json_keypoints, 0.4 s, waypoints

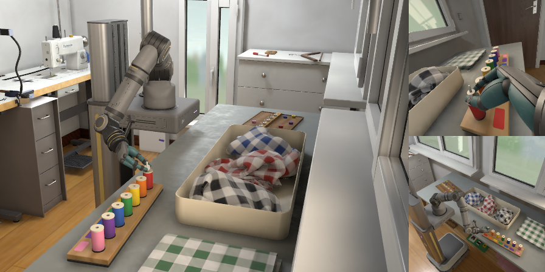R 225 -498 89, 87 6 -48, 7 -100 0, 4, tips 15 27 104, 13 51 105, 6 38 52. Base. Camera 723 -1545 580, -28 91 -32, 95 30 2
{"arm": {"points": [120.5, -505.3, 146.7, 224.5, -485.8, 88.8, 226.2, -510.0, 88.8], "thumb": [15.2, 27.4, 103.8], "index": [13.0, 51.1, 105.2], "middle": [5.5, 37.5, 52.4]}, "base": [0.0, 0.0, 0.000]}

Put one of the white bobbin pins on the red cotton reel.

{"arm": {"points": [120.8, -505.2, 146.7, 224.3, -481.0, 88.6, 226.6, -514.3, 88.4], "thumb": [14.2, 19.5, 103.9], "index": [13.0, 58.7, 105.4], "middle": [5.5, 36.5, 56.4]}, "base": [-0.1, -0.1, 0.000]}
